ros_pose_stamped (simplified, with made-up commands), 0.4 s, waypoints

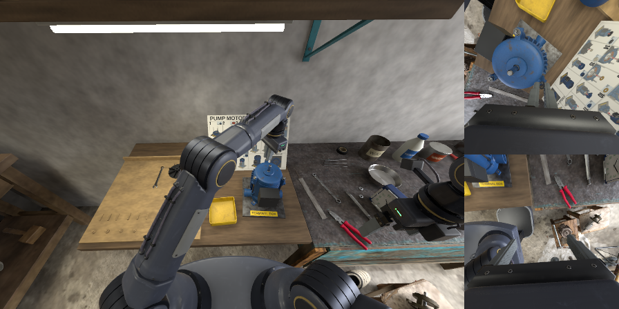R 173 -381 1171, 0 0 -100, 0 -100 0, 104. L 504 -166 1084, -1 0 -100, 89 46 0, 9. Base. Camera 52 -5 1576, 69 -2 -73, -3 -100 0
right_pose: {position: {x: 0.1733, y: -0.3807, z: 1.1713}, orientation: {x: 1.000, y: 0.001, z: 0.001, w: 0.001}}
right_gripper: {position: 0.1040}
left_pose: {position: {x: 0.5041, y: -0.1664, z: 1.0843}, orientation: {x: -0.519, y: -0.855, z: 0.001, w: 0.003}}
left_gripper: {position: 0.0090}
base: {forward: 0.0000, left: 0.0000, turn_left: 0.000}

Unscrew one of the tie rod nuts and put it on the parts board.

right_pose: {position: {x: 0.1730, y: -0.3803, z: 1.1715}, orientation: {x: 1.000, y: 0.001, z: 0.001, w: 0.001}}
left_pose: {position: {x: 0.4804, y: -0.1071, z: 1.0998}, orientation: {x: -0.638, y: -0.770, z: -0.001, w: 0.003}}
left_gripper: {position: 0.0000}
base: {forward: -0.0001, left: -0.0001, turn_left: 0.000}
